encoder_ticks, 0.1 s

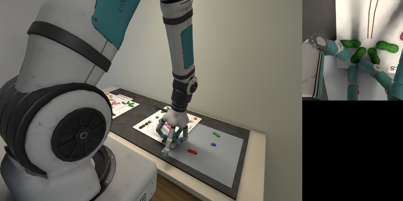R joints 1 30 124 11 31 43, 464 14 28, -7 10 -99, 59 -80 -12, 20, tips 0 -18 133, 113 -37 129, 10 15 133, -11 14 133, -113 -36 129. Torso joints 669. Base. Camera -16 -209 453, 74 51 -43, 58 -81 3
2065,2385,3461,2171,2401,2535,20,0,-18,133,113,-37,129,10,15,133,-11,14,133,-113,-36,129,669,0,0,2048

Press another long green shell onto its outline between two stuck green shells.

2053,2387,3458,2186,2407,2534,20,0,-18,133,112,-36,130,11,15,133,-11,14,133,-112,-36,130,669,0,0,2048
